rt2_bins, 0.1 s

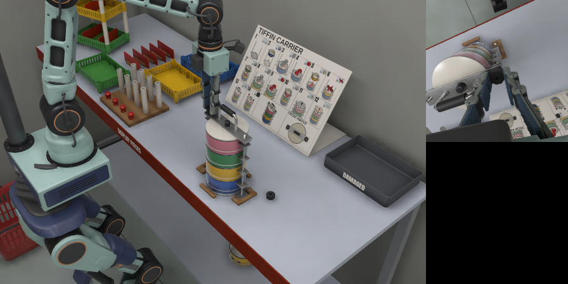R 368 -244 246, 0 0 -100, 12 99 0, 24. Base. Camera -319 -1124 1011, 48 61 -63, 78 -62 0

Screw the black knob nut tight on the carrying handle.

0 128 128 128 128 128 109 255 128 128 128
